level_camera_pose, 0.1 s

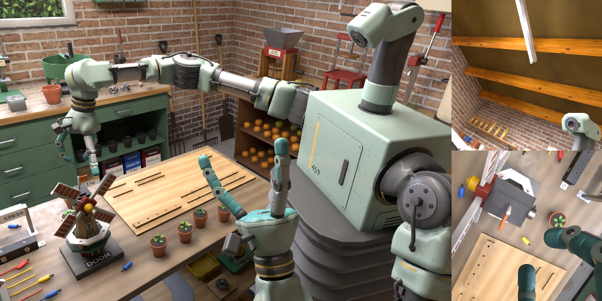R -390 477 789, -18 98 -11, -66 -4 75, 93, tips 0 -110 129, 23 14 146, -23 13 147. L 59 240 434, -21 -82 53, 30 -57 -77, 142, tips 0 82 147, 71 -41 147, -71 -41 147. Base. Camera 813, 2 48 88, 100 -5 0
R402619447482598489434496575093t500500500i500500500m500500500 L515560358479418553530443423142t500500500i500500500m500500500 B500500500

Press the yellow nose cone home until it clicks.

R401625447482598488433497575095t500497498
